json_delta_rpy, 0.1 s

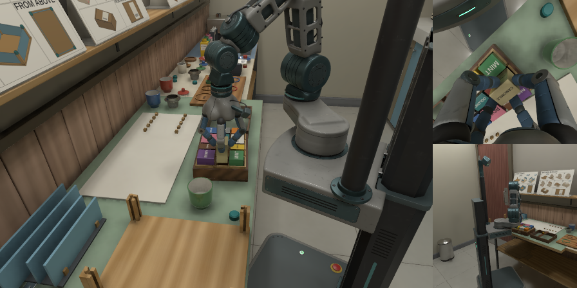R 321 114 124, 1 -1 -100, 88 48 1, 31, tips 0 -26 156, 32 0 157, 0 24 155, -31 0 157. Base. Camera -85 760 600, 47 -70 -54, -84 -54 -2

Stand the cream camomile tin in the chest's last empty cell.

{"arm": {"position": {"x": 0.0, "y": 0.0, "z": -5.9}, "rotation": {"roll": 0.2, "pitch": -0.3, "yaw": 0.0}, "grip": 0.10}}
